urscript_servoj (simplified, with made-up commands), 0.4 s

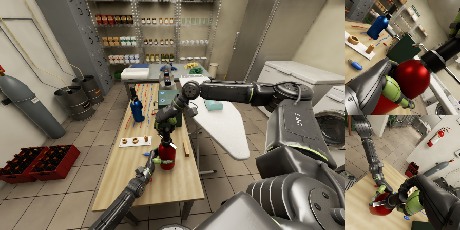R joints 105 65 -104 113 112 -53 -27, 428 -195 296, 0 0 -100, 37 93 0, 27, tips 14 22 124, 24 65 125, 6 64 125, -10 41 57, -21 41 53. L joints 26 7 -66 74 38 7 75, 431 -201 117, -8 -99 -9, -100 8 -1, 94, tips 14 11 123, 21 -100 126, 4 -95 127, -13 -96 123, -27 -96 106. Torso joints 451. Base. Head -29 39. Camera 97 -44 691, 67 -38 -63, -49 -87 0
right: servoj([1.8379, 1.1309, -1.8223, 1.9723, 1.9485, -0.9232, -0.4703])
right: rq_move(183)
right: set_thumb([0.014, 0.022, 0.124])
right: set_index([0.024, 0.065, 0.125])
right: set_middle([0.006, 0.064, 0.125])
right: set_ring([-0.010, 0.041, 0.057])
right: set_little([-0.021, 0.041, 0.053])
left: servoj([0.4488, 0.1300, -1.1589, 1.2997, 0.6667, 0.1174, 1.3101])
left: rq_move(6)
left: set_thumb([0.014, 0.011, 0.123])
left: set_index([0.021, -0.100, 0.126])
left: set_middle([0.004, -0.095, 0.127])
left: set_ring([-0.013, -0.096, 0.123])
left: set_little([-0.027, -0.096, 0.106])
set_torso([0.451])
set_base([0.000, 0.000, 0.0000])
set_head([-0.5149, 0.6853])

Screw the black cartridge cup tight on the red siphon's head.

right: servoj([1.9169, 1.1634, -1.8934, 2.2169, 1.3383, -0.9170, 0.5865])
right: rq_move(222)
right: set_thumb([0.017, 0.040, 0.120])
right: set_index([0.022, 0.056, 0.123])
right: set_middle([0.006, 0.056, 0.122])
right: set_ring([-0.010, 0.042, 0.057])
right: set_little([-0.021, 0.042, 0.051])
left: servoj([0.4479, 0.1300, -1.1610, 1.2941, 0.6692, 0.1161, 1.3134])
left: rq_move(46)
left: set_thumb([0.013, -0.020, 0.127])
left: set_index([0.021, -0.090, 0.128])
left: set_middle([0.004, -0.078, 0.124])
left: set_ring([-0.012, -0.092, 0.123])
left: set_little([-0.027, -0.093, 0.108])
set_base([0.000, 0.000, 0.0004])
